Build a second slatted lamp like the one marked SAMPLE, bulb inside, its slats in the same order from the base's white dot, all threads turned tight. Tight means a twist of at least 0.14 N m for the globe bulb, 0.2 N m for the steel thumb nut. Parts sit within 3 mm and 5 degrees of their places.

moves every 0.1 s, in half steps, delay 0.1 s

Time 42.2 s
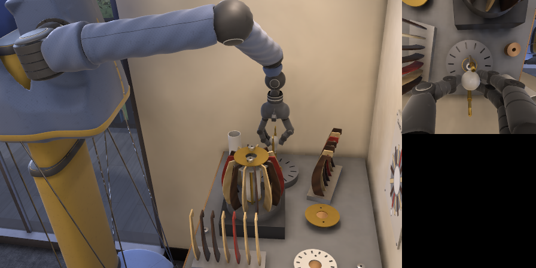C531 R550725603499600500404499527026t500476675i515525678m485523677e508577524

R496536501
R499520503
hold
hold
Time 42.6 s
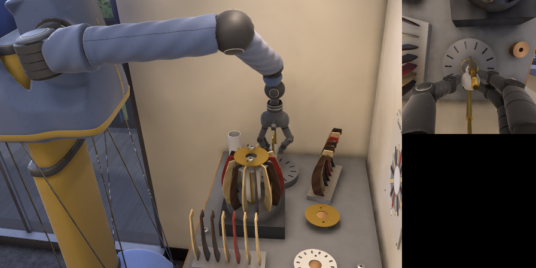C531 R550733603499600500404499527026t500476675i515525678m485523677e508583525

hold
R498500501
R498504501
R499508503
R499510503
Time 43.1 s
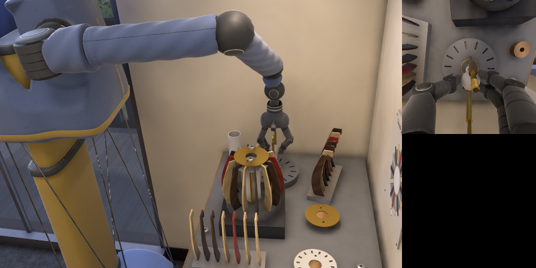C531 R550734603500600500404500527026t500476675i515525678m485523677e508583525

R499508503
R498506501
R498508501
R499510503t500527489i500474490
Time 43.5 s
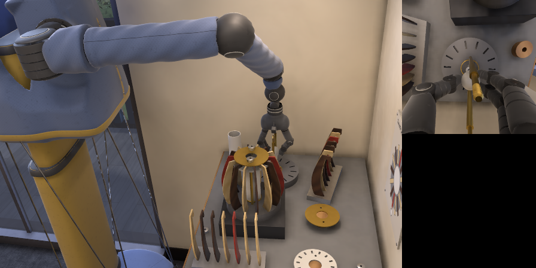C531 R550736603500600500404500527026t500476675i515525678m485523677e509585525

R499510503
R499508503
R499510503
R499508503
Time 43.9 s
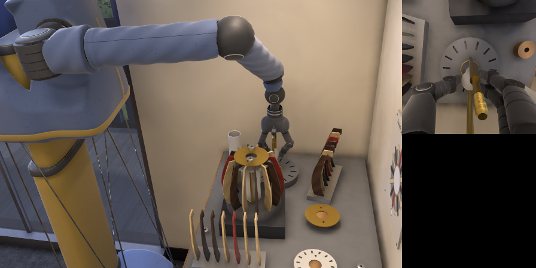C531 R550739603500600500404500527026t500476675i515525678m485523677e509587525

hold
R499498503
R498498501
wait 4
R498498501499526498500
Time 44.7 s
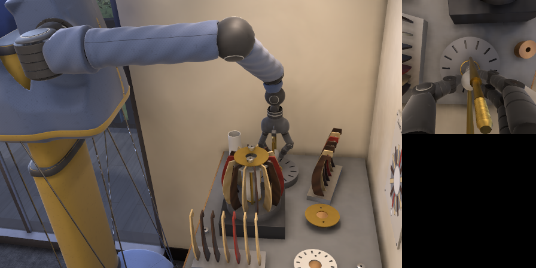C531 R550740603500600500404500527025t500476676i515525677m485523677e509588526

R497498499499552498500
R497498499500562500500
R497498499500558500500
R498498501500538500500
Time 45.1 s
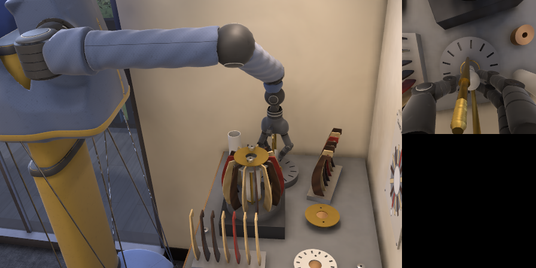C531 R550740603500600500416500555026t500476676i515525677m485523677e508592522

hold
hold
Rt500520492i500481493m500483494
Rt500507498i500493498m500494498
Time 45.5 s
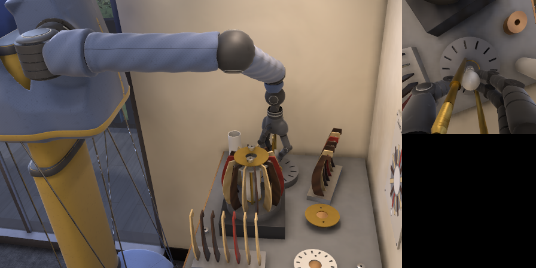C531 R550740603500600500427500568026t500475676i515525677m485523677e508595521

Rt500499500i500501500m500501500
Rt500498500i500502500m500502500
Rt500498500i500502500m500502500
R496498501
R496498501500494500500m500501500
R499498503500466500500e504484518
R499498504500434500500
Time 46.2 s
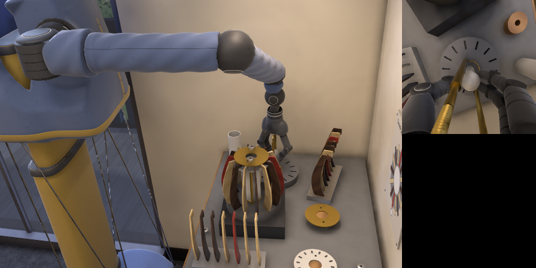C531 R550740603500600500425500567032t500473676i515528678m485526678e508595521

R498496507499420498500
R498496505500416500500e504464528
R499496504500416500500
R499496504500422500500
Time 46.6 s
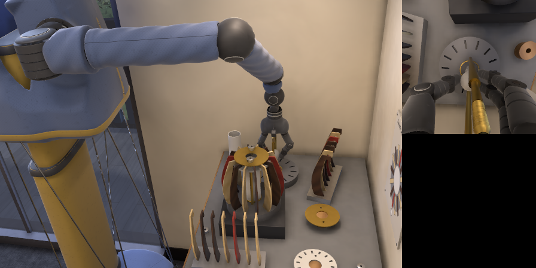C531 R550740603500600500402500518032t500472676i515528678m485527678e509587526

R499496503500452500500
hold
R497498503500498500500
hold
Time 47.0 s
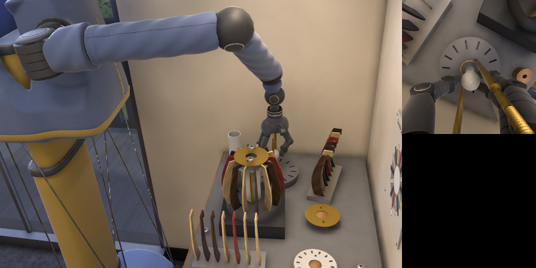C531 R550740603500600500402500481032t500472676i515528678m485527678e509582530

Rt500503500i500497500m500497500
R499498503500504500500i500496500
R499498503500512500500t500499500i500501500m500501500e500528483
R498498501500540500500t500503499i500498499m500498499
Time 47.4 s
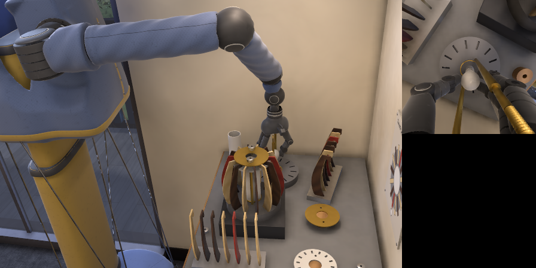C531 R550740604500600500402500482030t500473676i515527678m485525678e509583530

R499498498500566500500t500508497i500494498m500494498
R499498498499578498500t500510497i500492498m500492498
R497498499499582498500t500510497i500491498m500491498
R497498499500580500500i500492498m500492498
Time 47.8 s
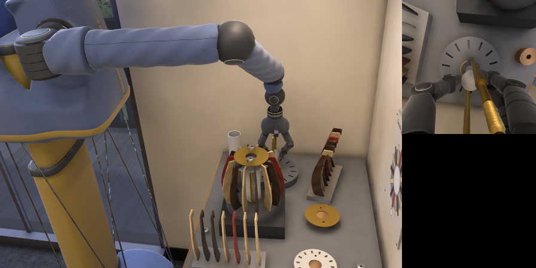C531 R550740603500600500403500523028t500475676i515526677m485525677e508591523

R497496499500574500500t500511497i500491498m500491498
R498496501500546500500
R498498501498518501500
hold
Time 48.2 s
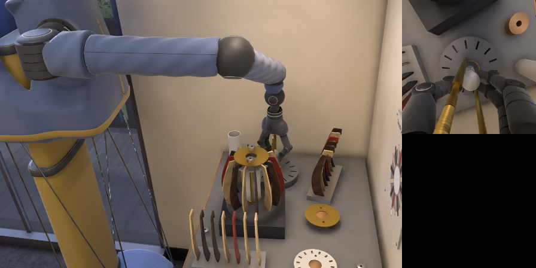C531 R550740603500600501426500567027t500475676i515526678m485524678e508599518

hold
Rt500508498i500493498m500493498
Rt500503499i500498499m500498499
Rt500499500i500501500m500501500
Rt500498500i500502500m500502500
Rt500497500i500502500m500502500
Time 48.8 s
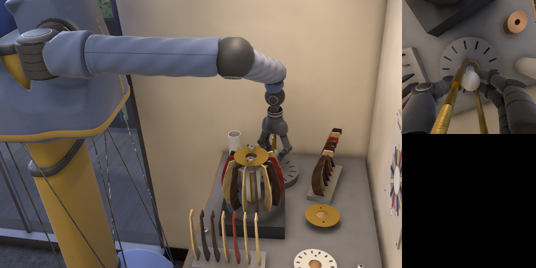C531 R550740603500600500427500568030t500474676i515527678m485526678e508599519

Ri500502500m500502500
R499496503500494500500
R499496504500464500500i500499500
R498498505500434500500i500499500e504470522
R498498505499418498500t500499500
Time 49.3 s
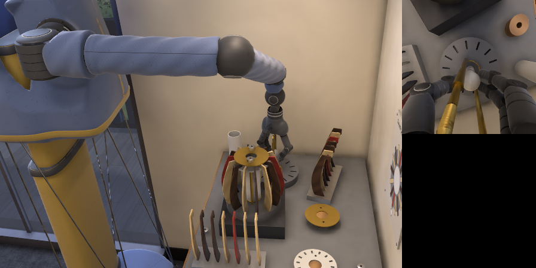C531 R550740603499600500420500560034t500472676i515529678m485528678e508598520

R498496505500416500500m500501500
R499494504500416500500t500499500
R499498504500422500500t500499500i500501500e504466528
R499498503500452500500
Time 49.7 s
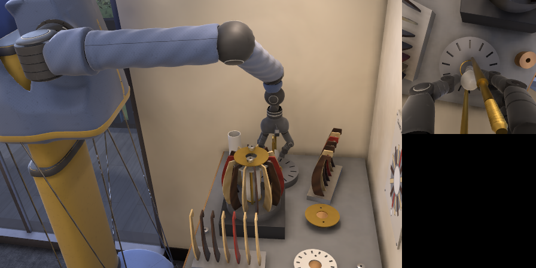C531 R550740603500600500400500502035t500471676i515528678m485528678e509589525

hold
R498498501
hold
hold
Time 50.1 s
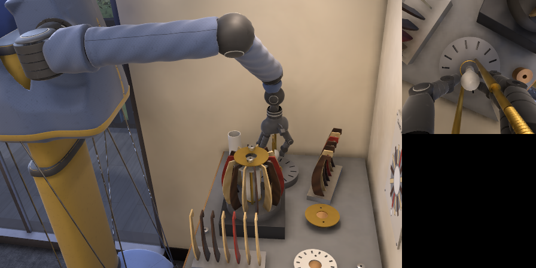C531 R550740604500600500402500481036t500470676i515529678m485529678e509586528

hold
R499498503500504500500t500504500i500495500m500495500
R499498503500512500500
R498498501500538500500t500504500
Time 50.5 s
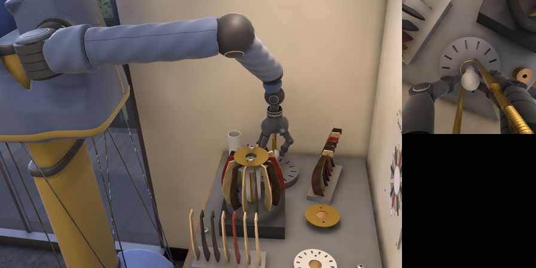C531 R550740604500600500402500482035t500471676i515528678m485528678e509586527

R498498501500566500500t500501499i500499499m500499499
R498498501500578500500t500505498i500496498m500496498
R500498500499580498500t500510496i500493497m500493497e498540482
R497498499500582500500t500510497i500492498m500492498
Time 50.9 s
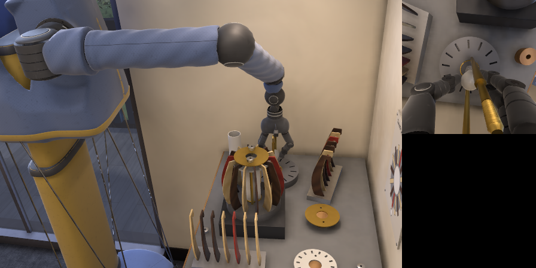C531 R550740603500600500403500523030t500473676i515526678m485525678e508592523

R498496501500576500500t500510497i500491498m500491498
R498496501500548500500
hold
hold
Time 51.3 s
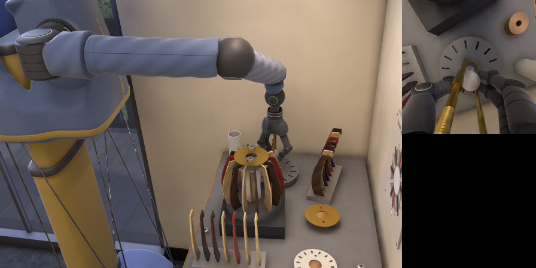C531 R550740603500600500426500568027t500475675i515525678m485524678e507599518

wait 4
R498494501
hold
hold
Rt500507498i500493498m500493498
Rt500502499i500498499m500498499
Rt500499500i500501500m500501500
Rt500498500i500502500m500502500
Rt500498500i500502500m500502500
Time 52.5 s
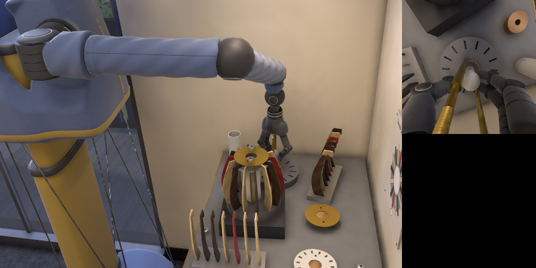C531 R550740603500600500427500568029t500474676i515526678m485525678e507599518

R499496503
R499498503500494500500
R499498503500466500500e503482516
R499498504500434500500
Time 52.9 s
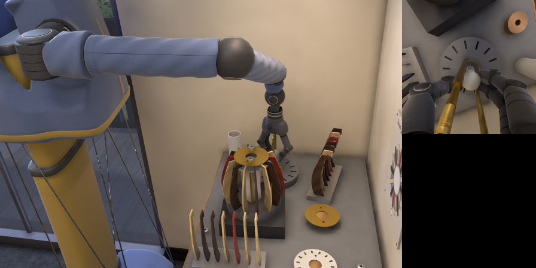C531 R550740603500600500425500567033t500472676i515529678m485528678e507599518

R500496506499418498500i500499500
R498498505500416500500
R498496505500416500500e504462530
R497496503500424500500
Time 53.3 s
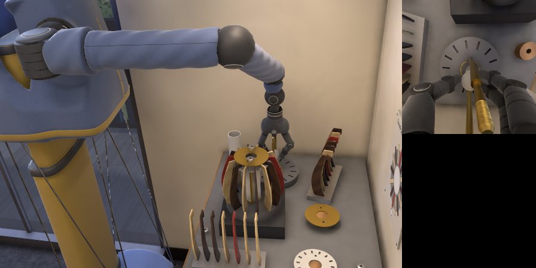C531 R550740603500600500402500517033t500472676i515528678m485528678e508591523

R499496503500452500500
R499496503500482500500
hold
hold
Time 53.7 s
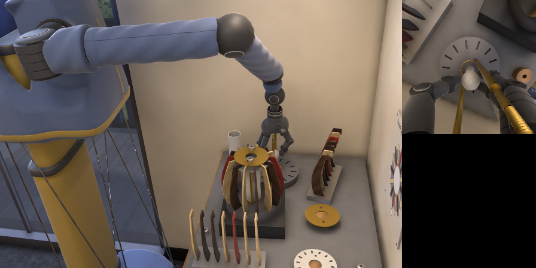C531 R550739603500600500402500480033t500472676i515528678m485528678e509586527

R499498503500504500500t500499501
R499498503500514500500t500503499i500496499m500496499
R498498501500540500500t500508498i500492498m500492498
R498498501500566500500t500511496i500490497m500490497
